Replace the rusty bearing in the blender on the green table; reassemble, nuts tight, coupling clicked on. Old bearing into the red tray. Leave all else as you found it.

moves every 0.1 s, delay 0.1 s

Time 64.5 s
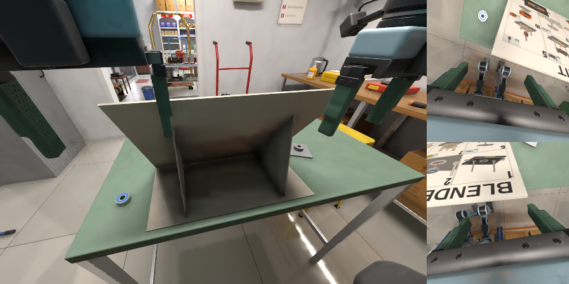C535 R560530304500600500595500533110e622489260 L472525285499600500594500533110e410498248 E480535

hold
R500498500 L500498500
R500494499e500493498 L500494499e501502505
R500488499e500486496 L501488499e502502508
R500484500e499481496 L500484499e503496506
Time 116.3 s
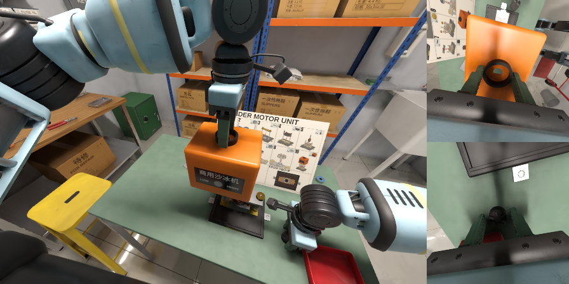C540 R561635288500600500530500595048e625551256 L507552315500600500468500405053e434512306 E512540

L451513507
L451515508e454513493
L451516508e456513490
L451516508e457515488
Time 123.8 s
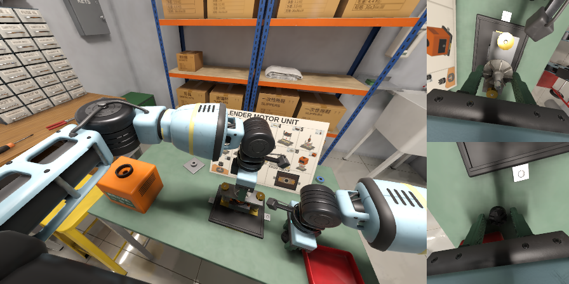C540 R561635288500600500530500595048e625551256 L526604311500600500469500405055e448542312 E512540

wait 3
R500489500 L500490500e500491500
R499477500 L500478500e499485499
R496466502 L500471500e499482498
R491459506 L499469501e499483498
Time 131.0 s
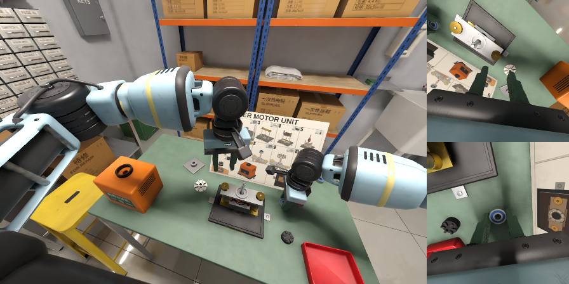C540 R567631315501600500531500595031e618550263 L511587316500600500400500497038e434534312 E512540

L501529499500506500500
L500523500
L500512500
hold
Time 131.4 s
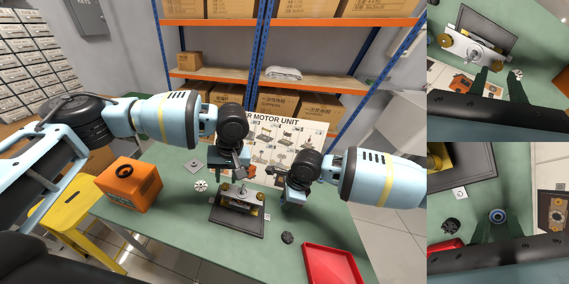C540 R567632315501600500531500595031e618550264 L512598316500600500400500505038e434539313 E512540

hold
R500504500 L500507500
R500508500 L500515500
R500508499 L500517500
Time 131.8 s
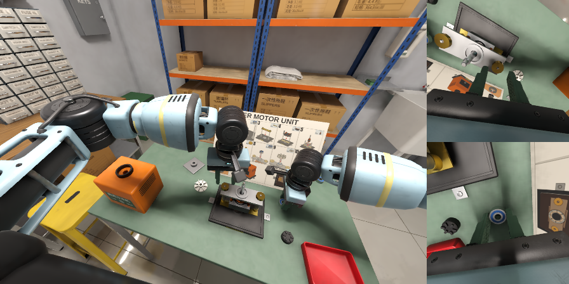C540 R567632315501600500531500595031e618551264 L512600316500600500400500505038e434541313 E512540

R500506500 L501513500
R500505500 L500510500
R500504500 L500507500
hold
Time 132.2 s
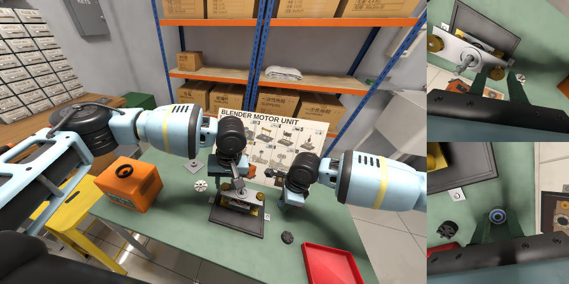C540 R567635315501600500531500595031e618552264 L512606316500600500400500505038e435544313 E512540

hold
L500500500499500500462
hold
hold
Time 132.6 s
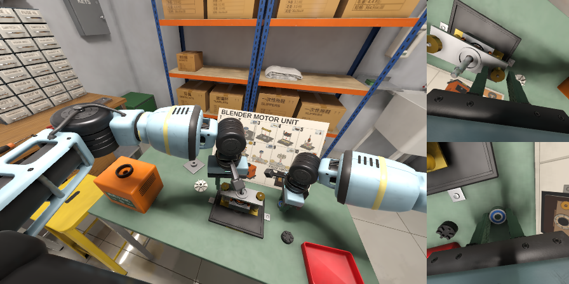C540 R567635315501600500531500595031e618553264 L512607316500600500400500505029e435545313 E512540

hold
hold
hold
R500501500500500500515 L500501501501478500500e500497500
R500500500 L500500501501455500500
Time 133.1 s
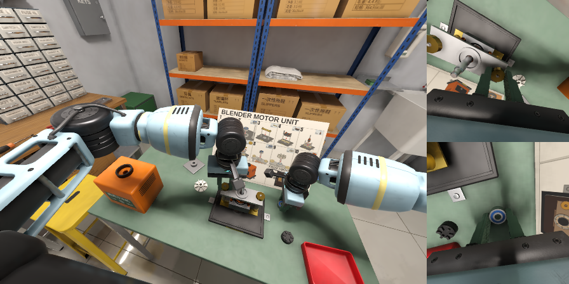C540 R567635315501600500531500595031e618553264 L512607316500600500400500501025e435545313 E512540

L500500500500447500500
L500500500500446500500e499498500
L500500500500446500500
L500500500500446500500
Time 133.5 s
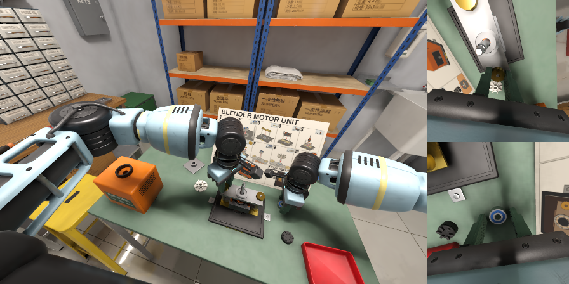C540 R567635315501600500531500595046e618552264 L512606316501600500430500429024e434544313 E512540

L500500500500446500500e501498500
L500500500500446500500
L500500500500446501500
L500500500500446501500e501498500
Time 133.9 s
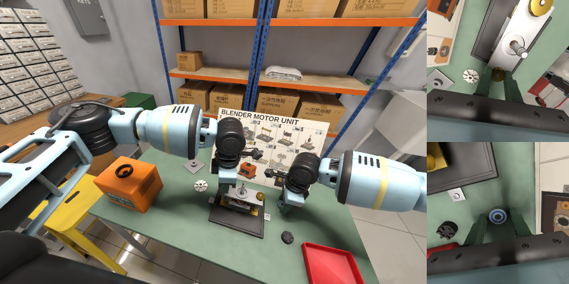C540 R567635315501600500531500595046e618552264 L512606316501600500504500400024e434543313 E512540

L500500500500446500500
L500500500500447500500
L500500500500446500500e500498500
L500500500501446500500
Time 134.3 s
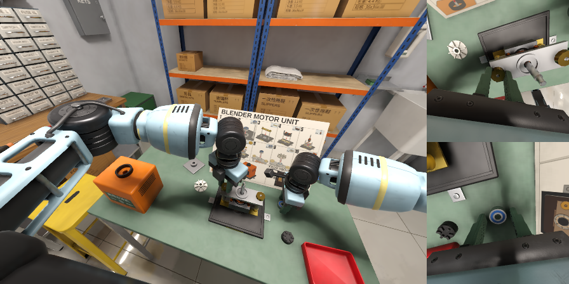C540 R567635315501600500531500595046e618552264 L512606316501600500575499434024e435543313 E512540

L500500500501447501500
L500500500500447501500e501498500
L500500500500446500500
L500500500500446500500
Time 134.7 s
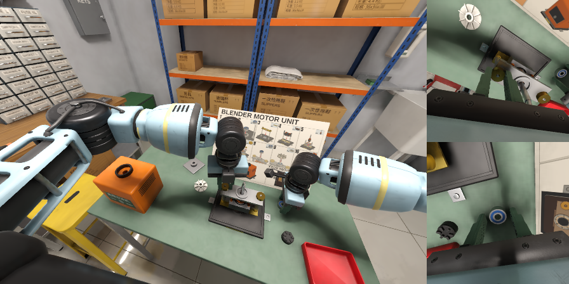C540 R567635315501600500531500595046e618552264 L512606316501600500600499510024e435542313 E512540

L500500500500446500500e501497500
L500500500500446501500
L500500500500447501500
L500500500500450501500
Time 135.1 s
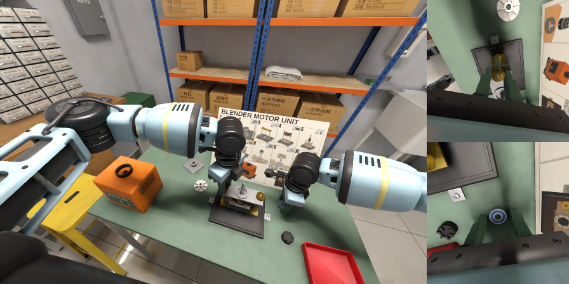C540 R567634315501600500531500595046e618552264 L512606316501600500561500579024e435541313 E512540

L500500500500468500500e501498500
L500500500500493500510
L500500500500521500508
L500500500500543500500e501500500
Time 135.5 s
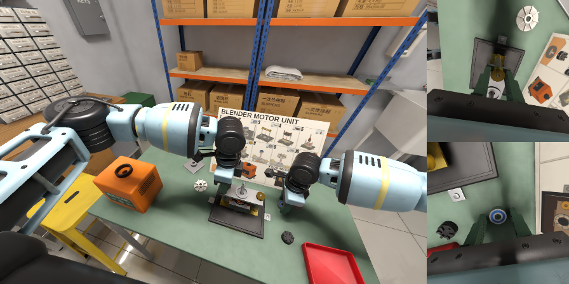C540 R567634315501600500531500595046e618552264 L512606316501600500533500594034e434541313 E512540

L500501500500553500500
L501500500500554500500
L500500500500554500500e501501500
L500500500500554500500
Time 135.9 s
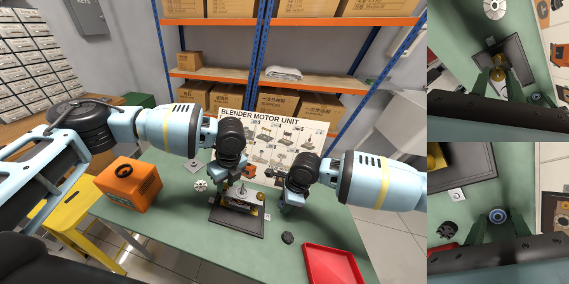C540 R567634315501600500531500595046e618552264 L512606316500600500590500543032e435542313 E512540

L500500500500554500500
L500500500499554500500e500500500
L500500500499554500500
L500500500500555500500
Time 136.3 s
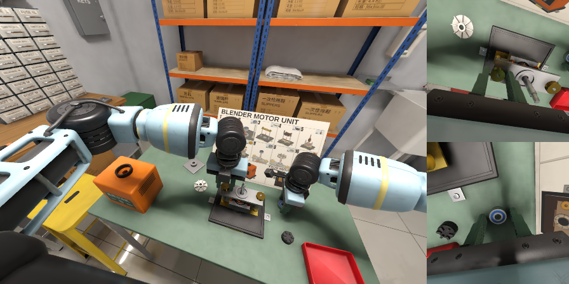C540 R567635315501600500531500595046e618552264 L512606316500600500593500464032e435542313 E512540

L500500500500555500500e500500500
L500500500500554500500
L500500500500554500500
L500501499499554500500e500500500
